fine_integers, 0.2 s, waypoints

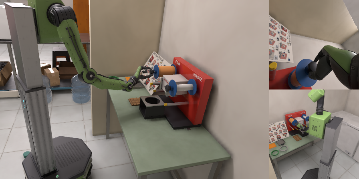R 610 -328 265, 93 -38 2, 26 68 68, 22, tips 14 21 124, 14 72 125, 7 45 63, -10 43 56. Base. Camera -342 -1272 775, 59 68 -44, 78 -62 8
60982,-32845,26457,8406,13126,2882,2224,1423,2138,12439,1401,7241,12541,650,4484,6297,-997,4284,5558,0,0,0

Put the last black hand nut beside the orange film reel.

61076,-32916,26501,8387,13128,2885,2452,1423,1938,12439,1401,7441,12541,652,4491,6298,-995,4287,5551,-1,0,1
